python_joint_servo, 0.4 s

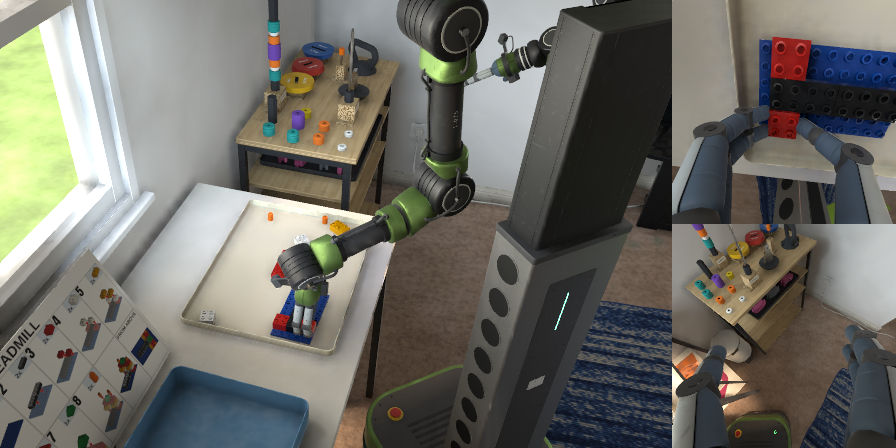R joints 25 -10 126 55 -92 62, 512 -273 328, 72 1 -69, 1 -100 0, 126, tips 0 -75 146, 12 74 147, -12 74 147. L joints 91 -16 95 27 -104 48, 120 446 35, -5 5 -100, 74 -67 -6, 25, tips 0 21 144, 12 -22 146, -12 -22 146. Torso joints 795. Base. Camera -812 876 1166, 69 -36 -63, -44 -90 4
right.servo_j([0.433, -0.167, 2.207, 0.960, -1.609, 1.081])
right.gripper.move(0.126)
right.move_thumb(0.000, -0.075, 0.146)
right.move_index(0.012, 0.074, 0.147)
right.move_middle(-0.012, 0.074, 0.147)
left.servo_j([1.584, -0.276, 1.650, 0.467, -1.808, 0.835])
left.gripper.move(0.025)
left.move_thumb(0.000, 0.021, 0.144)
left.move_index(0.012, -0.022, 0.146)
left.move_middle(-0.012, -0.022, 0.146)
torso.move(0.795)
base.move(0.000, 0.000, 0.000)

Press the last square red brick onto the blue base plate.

right.servo_j([0.429, -0.167, 2.209, 0.958, -1.607, 1.084])
left.servo_j([1.584, -0.260, 1.593, 0.463, -1.771, 0.816])
left.gripper.move(0.010)
left.move_thumb(0.000, -0.004, 0.134)
left.move_index(0.012, -0.001, 0.139)
left.move_middle(-0.012, 0.000, 0.137)
